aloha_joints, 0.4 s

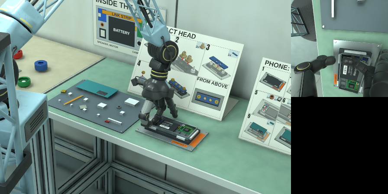R joints 24 50 -14 107 13 36 -28, 520 -349 30, -20 6 -98, 93 -30 -20, 17, tips 0 -23 158, 30 122 159, 0 18 159, -30 124 157. Torso joints 573. Camera -920 -647 975, 85 19 -49, 24 -97 3
[0.424, 0.872, -0.248, 1.869, 0.220, 0.628, -0.483, 0.11, 0.000, -0.023, 0.158, 0.030, 0.122, 0.159, 0.000, 0.018, 0.159, -0.030, 0.124, 0.157, 0.573]

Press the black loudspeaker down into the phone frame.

[0.410, 0.846, -0.253, 1.884, 0.205, 0.646, -0.485, 0.18, 0.000, -0.023, 0.158, 0.030, 0.125, 0.157, 0.000, 0.028, 0.167, -0.030, 0.124, 0.157, 0.573]
